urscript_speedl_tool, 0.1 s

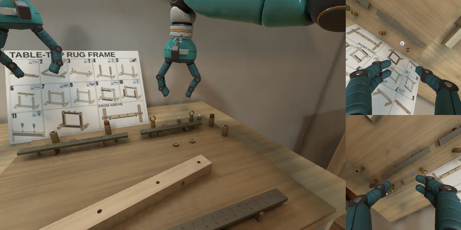R 14 110 459, -6 100 8, -99 -7 15, 52, tips 0 -35 145, 12 34 147, -12 34 147. L -339 37 393, -1 100 10, -64 7 -77, 51, tips 0 35 145, 12 -34 147, -12 -34 147. Base. Head -13 22. Camera 258, 0 38 92, 100 0 0

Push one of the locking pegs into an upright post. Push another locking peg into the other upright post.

speedl(in_tool([0.000, 0.000, 0.000, 0.00, 0.00, 0.00]), a=5) # right
rq_move(150) # right
set_thumb([0.000, 0.000, 0.000]) # right
set_index([0.000, 0.000, 0.000]) # right
set_middle([0.000, 0.000, 0.000]) # right
speedl(in_tool([0.000, 0.000, 0.000, 0.00, 0.00, 0.00]), a=5) # left
rq_move(151) # left
set_thumb([0.000, 0.000, 0.000]) # left
set_index([0.000, 0.000, 0.000]) # left
set_middle([0.000, 0.000, 0.000]) # left
set_base([0.013, -0.128, -0.03])
set_head([0.00, 0.00])
